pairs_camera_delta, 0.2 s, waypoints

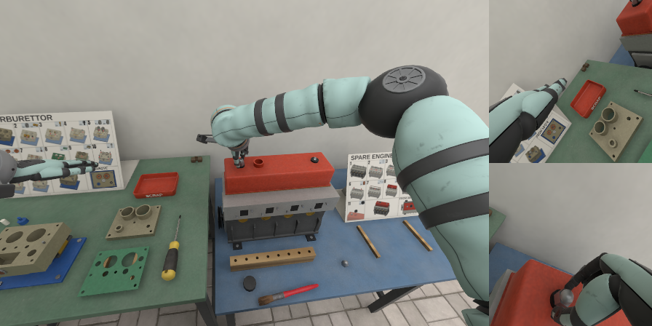R -13 -5 592, -2 77 64, 37 -59 72, 15, tips 12 20 104, 13 58 105, 5 37 57. L -375 69 395, -2 78 63, -9 62 -78, 25, tips 46 -87 63, 22 -120 81, 4 -129 86. Base. Head -7 34. Camera 1415, 1 -77 -63

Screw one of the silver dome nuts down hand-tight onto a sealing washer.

R: position x=+0 y=+0 z=+0 rotation rx=+0.1 ry=-12.9 rz=-10.6 grip=+1 thumb thumb_x=+0 thumb_y=-1 thumb_z=+0 index index_x=+0 index_y=+1 index_z=+0 middle middle_x=+0 middle_y=-1 middle_z=+5 | L: position x=+0 y=+0 z=+0 rotation rx=+0.0 ry=-0.1 rz=+0.1 grip=-1 thumb thumb_x=+0 thumb_y=+0 thumb_z=+0 | base forward=+0 left=+0 turn_left=+0.0
